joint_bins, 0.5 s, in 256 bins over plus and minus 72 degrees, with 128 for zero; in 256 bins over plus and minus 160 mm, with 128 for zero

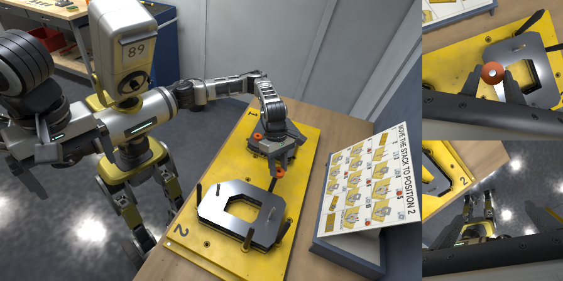R joints -13 147 50 81 146 -114 37, 332 -229 465, 0 0 -100, 0 -100 0, 110. L joints 96 66 -80 110 -95 83 32, 483 282 190, 40 -9 -91, -22 -98 0, 38. Torso joints 421. Base. Camera 675 -241 814, -50 50 -70, 68 73 4

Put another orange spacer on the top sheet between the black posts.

128 128 128 128 128 128 128 255 122 98 125 109 118 123 136 60 128 128 128 128
